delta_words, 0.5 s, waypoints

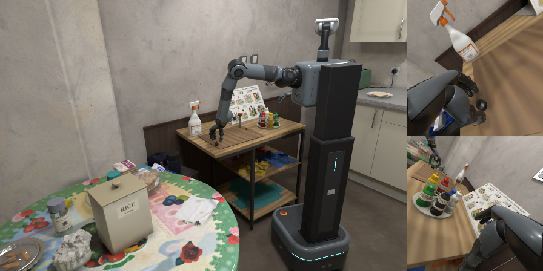R 689 627 2228, -29 96 1, -96 -29 6, 96, tips 17 -13 122, 29 106 123, 6 107 125, -18 107 121. L 58 708 1697, 0 100 1, 70 0 -71, 46, tips 17 -16 124, 26 -78 125, 6 -78 125, -13 -40 67. Base. Camera 762, -2 37 93, 100 5 0

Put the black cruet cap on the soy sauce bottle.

R right 0 close 1t500500501i500500500m500500500r500500500 L left 4 down 26 tipaway 0 close 1t500500500i500500500r500500500 B500500500
